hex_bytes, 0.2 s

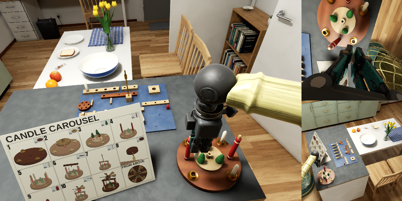R 126 486 316, -1 100 0, 0 0 -100, 8. Base. Camera 698, -2 69 73, 100 4 0

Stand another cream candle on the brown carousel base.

822848A39800800800EFA800800800
